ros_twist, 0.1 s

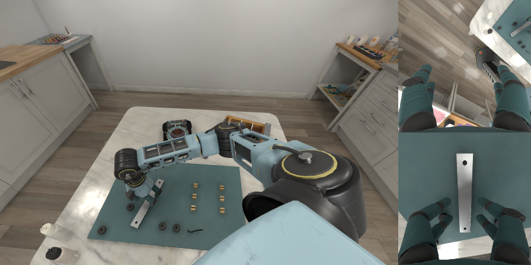R 426 -77 57, 0 0 -100, -89 -46 0, 46, tips 18 -31 131, 19 31 131, -19 31 131, -19 -31 131. L 359 372 475, 0 0 -100, -19 -98 0, 112, tips 19 66 131, 19 -66 131, -19 -66 131, -19 66 131. Base. Head -43 46. Camera 113 -54 652, 51 -48 -71, -68 -73 0

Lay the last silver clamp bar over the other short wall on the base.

right_twist: {linear: {x: -0.006, y: -0.002, z: -0.067}, angular: {x: 0.00, y: 0.00, z: 0.00}}
right_gripper: {position: 0.047}
right_thumb: {thumb_x: 0.000, thumb_y: 0.000, thumb_z: 0.000}
right_index: {index_x: 0.000, index_y: 0.000, index_z: 0.000}
right_middle: {middle_x: 0.000, middle_y: 0.000, middle_z: 0.000}
right_ring: {ring_x: 0.000, ring_y: 0.000, ring_z: 0.000}
left_twist: {linear: {x: 0.000, y: 0.000, z: 0.000}, angular: {x: 0.00, y: 0.00, z: 0.00}}
left_gripper: {position: 0.112}
left_thumb: {thumb_x: 0.000, thumb_y: 0.000, thumb_z: 0.000}
left_index: {index_x: 0.000, index_y: 0.000, index_z: 0.000}
left_middle: {middle_x: 0.000, middle_y: 0.000, middle_z: 0.000}
left_ring: {ring_x: 0.000, ring_y: 0.000, ring_z: 0.000}
cmd_vel: {linear: {x: 0.000, y: 0.000}, angular: {z: 0.00}}
head: {pan: 0.00, tilt: 0.00}
